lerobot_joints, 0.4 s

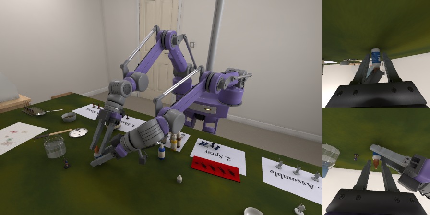R joints 2 50 118 7 46 -10, 766 -183 68, 64 6 -77, -9 100 0, 30. L joints -14 81 102 50 57 -71, 771 -184 23, 33 -75 -57, 92 40 0, 38. Torso joints 321. Camera 1053 213 434, -81 -42 -41, -47 88 5
{"right_j1.pos": 1.9, "right_j2.pos": 49.5, "right_j3.pos": 118.4, "right_j4.pos": 6.7, "right_j5.pos": 45.6, "right_j6.pos": -10.2, "right_grip.pos": 37, "left_j1.pos": -14.0, "left_j2.pos": 80.9, "left_j3.pos": 102.2, "left_j4.pos": 49.7, "left_j5.pos": 56.9, "left_j6.pos": -70.6, "left_grip.pos": 47, "t1.pos": 320.9}

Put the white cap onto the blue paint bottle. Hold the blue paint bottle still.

{"right_j1.pos": 3.3, "right_j2.pos": 43.7, "right_j3.pos": 119.5, "right_j4.pos": 13.1, "right_j5.pos": 45.3, "right_j6.pos": -19.3, "right_grip.pos": 37, "left_j1.pos": -12.4, "left_j2.pos": 71.0, "left_j3.pos": 107.3, "left_j4.pos": 50.0, "left_j5.pos": 57.7, "left_j6.pos": -71.4, "left_grip.pos": 47, "t1.pos": 321.0}
